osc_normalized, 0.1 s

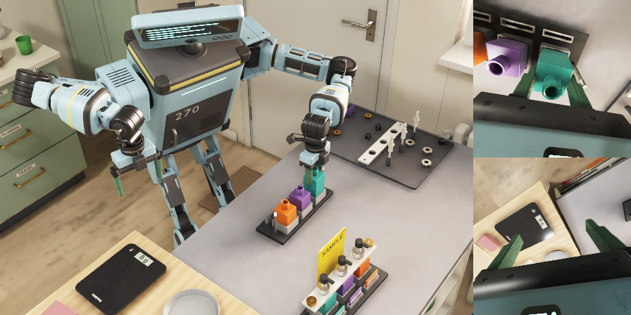R 402 -362 324, 0 0 -100, 0 100 0, 110. L 490 199 112, 0 -1 -100, -30 95 -1, 51. Base. Camera 1574 -738 1362, -67 40 -63, 55 83 -6

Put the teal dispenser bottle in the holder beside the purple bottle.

[0.000, 0.000, 0.000, 0.000, 0.000, 0.000, -1.00, 0.000, 0.000, -0.042, 0.000, 0.000, 0.000, 0.25, 0.000, 0.000, 0.000]
